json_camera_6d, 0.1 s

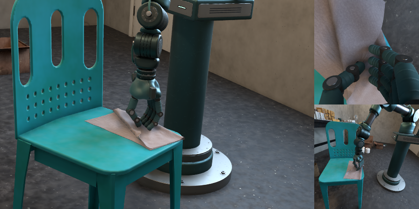R -47 54 1657, -8 94 33, 91 -6 40, 5, tips 0 -13 145, 35 11 147, 12 10 146, -12 11 147, -35 11 147. Camera 1066, 8 -94 -33
{"arm": {"position": [-0.047, 0.054, 1.657], "rotation": [-0.399, -0.331, 0.855, 0.914, -0.061, 0.402], "gripper": 0.005, "thumb": [0.000, -0.013, 0.145], "index": [0.035, 0.011, 0.147], "middle": [0.012, 0.010, 0.146], "ring": [-0.012, 0.011, 0.147], "little": [-0.035, 0.011, 0.147]}}

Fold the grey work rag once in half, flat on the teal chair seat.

{"arm": {"position": [-0.045, 0.040, 1.653], "rotation": [-0.391, -0.332, 0.858, 0.917, -0.061, 0.394], "gripper": 0.007, "thumb": [0.000, -0.015, 0.145], "index": [0.035, 0.013, 0.148], "middle": [0.012, 0.011, 0.146], "ring": [-0.012, 0.011, 0.146], "little": [-0.035, 0.011, 0.147]}}
